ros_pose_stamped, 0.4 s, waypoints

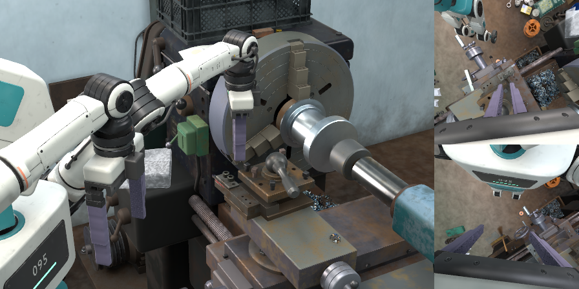R 303 28 383, 0 0 -100, 0 100 0, 128. L 365 508 293, 0 0 -100, -39 92 0, 20. Camera 785 -868 1113, -28 83 -49, 95 32 -1
right_pose: {position: {x: 0.3035, y: 0.0278, z: 0.3832}, orientation: {x: 0.000, y: 1.000, z: 0.000, w: 0.000}}
right_gripper: {position: 0.1280}
left_pose: {position: {x: 0.3651, y: 0.5075, z: 0.2927}, orientation: {x: -0.197, y: 0.980, z: 0.001, w: 0.000}}
left_gripper: {position: 0.0200}

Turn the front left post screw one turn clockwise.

right_pose: {position: {x: 0.3036, y: 0.0279, z: 0.3830}, orientation: {x: 0.000, y: 1.000, z: 0.000, w: 0.000}}
left_pose: {position: {x: 0.3820, y: 0.5075, z: 0.2899}, orientation: {x: -0.456, y: 0.890, z: 0.000, w: 0.000}}
